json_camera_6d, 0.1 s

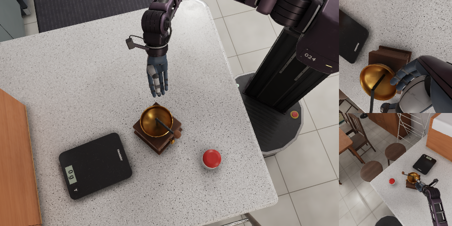R -38 -62 907, 17 98 -4, -19 8 98, 31, tips 13 17 104, 18 61 105, 3 61 105, -10 61 102, -23 63 92. Camera 1054, 0 -29 -96
{"arm": {"position": [-0.038, -0.062, 0.907], "rotation": [-0.967, 0.162, -0.196, -0.185, 0.077, 0.980], "gripper": 0.031, "thumb": [0.013, 0.017, 0.104], "index": [0.018, 0.061, 0.105], "middle": [0.003, 0.061, 0.105], "ring": [-0.010, 0.061, 0.102], "little": [-0.023, 0.063, 0.092]}}

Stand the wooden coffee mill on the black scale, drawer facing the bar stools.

{"arm": {"position": [-0.033, -0.060, 0.904], "rotation": [-0.988, 0.145, -0.060, -0.038, 0.145, 0.989], "gripper": 0.031, "thumb": [0.013, 0.017, 0.104], "index": [0.018, 0.062, 0.105], "middle": [0.002, 0.061, 0.105], "ring": [-0.010, 0.061, 0.102], "little": [-0.023, 0.063, 0.092]}}
